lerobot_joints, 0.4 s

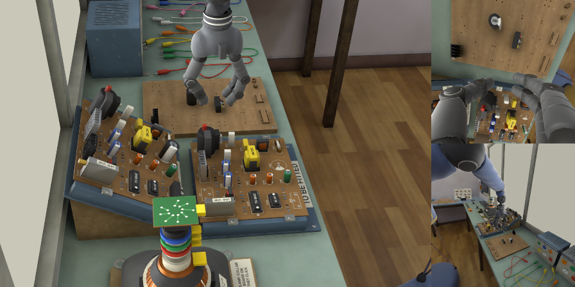R joints 110 24 -117 101 -69 15 -39, 771 -80 880, -1 0 -100, -91 -41 1, 36, tips 0 -30 176, 15 29 178, -15 29 178. Torso joints 603. Base. Camera 624 946 1591, 11 -76 -64, -99 -16 3
{"j1.pos": 110.3, "j2.pos": 24.4, "j3.pos": -116.5, "j4.pos": 100.9, "j5.pos": -69.2, "j6.pos": 15.1, "j7.pos": -39.0, "grip.pos": 24, "thumb_x.pos": 0.0, "thumb_y.pos": -29.7, "thumb_z.pos": 176.4, "index_x.pos": 15.2, "index_y.pos": 28.7, "index_z.pos": 178.1, "middle_x.pos": -15.2, "middle_y.pos": 28.7, "middle_z.pos": 178.2, "t1.pos": 603.4, "forward.pos": 0.0, "left.pos": 0.0, "turn_left.pos": 0.0}

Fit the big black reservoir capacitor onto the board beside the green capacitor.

{"j1.pos": 110.6, "j2.pos": 27.6, "j3.pos": -121.3, "j4.pos": 92.9, "j5.pos": -68.0, "j6.pos": 16.6, "j7.pos": -56.1, "grip.pos": 23, "thumb_x.pos": 0.0, "thumb_y.pos": -29.4, "thumb_z.pos": 176.4, "index_x.pos": 15.2, "index_y.pos": 28.5, "index_z.pos": 178.1, "middle_x.pos": -15.2, "middle_y.pos": 28.2, "middle_z.pos": 178.0, "t1.pos": 602.7, "forward.pos": 0.0, "left.pos": 0.0, "turn_left.pos": 0.0}
